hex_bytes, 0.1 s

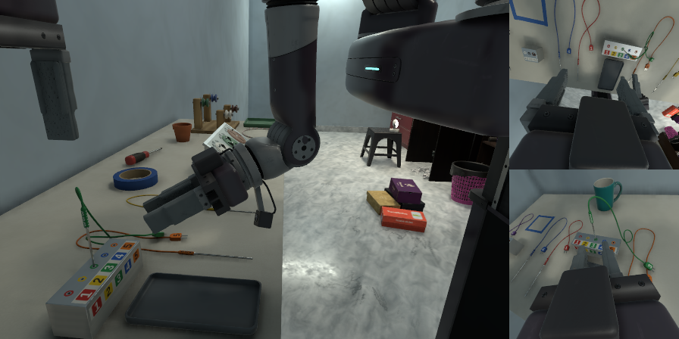R -134 203 381, -86 40 -31, -34 0 94, 30. L -197 66 252, 0 100 0, 10 0 100, 94. Camera 319, 0 33 94, 100 -1 0

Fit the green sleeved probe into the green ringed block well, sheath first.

7FF8057FB800800800AEE800800800800800800000
